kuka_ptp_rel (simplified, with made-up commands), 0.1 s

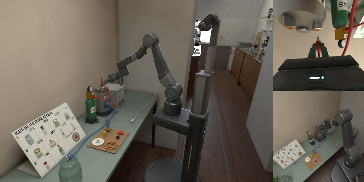R joints -6 37 84 87 31 75, 675 172 1092, 67 58 -47, -66 76 -1, 16. Torso joints 525. Base. Camera -429 1208 1593, 54 -76 -36, -82 -58 1

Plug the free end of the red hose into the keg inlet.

PTP_REL {A1 0.07, A2 0.26, A3 0.00, A4 0.15, A5 0.13, A6 -0.09}
GRIP(0.0)
